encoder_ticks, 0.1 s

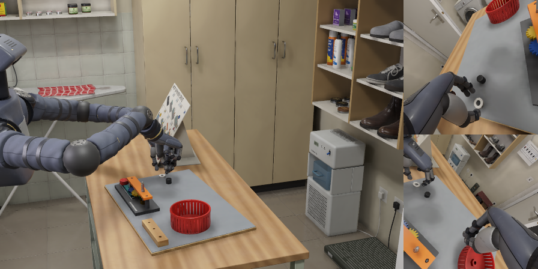R joints 96 43 -89 102 74 -63 36, 583 -120 175, 0 0 -100, 88 47 0, 0, tips 14 40 124, 24 48 125, 6 50 124, -10 42 60, -22 40 55. L joints 64 46 -67 96 68 -58 7, 592 163 48, 0 0 -100, -77 64 0, 36, tips 15 -22 124, 23 -73 125, 6 -73 125, -10 -40 65, -22 -39 60. Torso joints 681. Base. Camera 399 -1708 828, 18 93 -32, 98 -19 -1
3136,2542,1038,3214,2894,1330,2455,0,14,40,124,24,48,125,6,50,124,-10,42,60,-22,40,55,2776,2571,1281,3140,2826,1388,2127,36,15,-22,124,23,-73,125,6,-73,125,-10,-40,65,-22,-39,60,681,0,0,2048

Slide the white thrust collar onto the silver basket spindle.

3136,2562,1058,3141,2957,1336,2329,0,15,43,123,24,49,125,6,50,124,-10,41,60,-21,41,54,2776,2571,1282,3140,2827,1388,2126,40,15,-19,125,23,-74,126,6,-75,125,-10,-40,65,-21,-39,60,681,0,0,2048
